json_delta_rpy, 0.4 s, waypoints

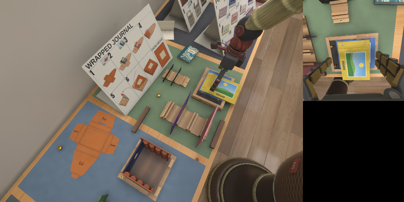R 595 -183 71, 3 8 -100, 10 -99 -8, 132. Base. Camera 551 351 747, 29 -34 -89, -79 -61 -3

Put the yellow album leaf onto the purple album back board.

{"arm": {"position": {"x": 6.5, "y": 4.0, "z": -5.3}, "rotation": {"roll": -4.8, "pitch": 1.5, "yaw": 2.1}}, "base": {"forward": 0.0, "left": -0.1, "turn_left": 0.0}}
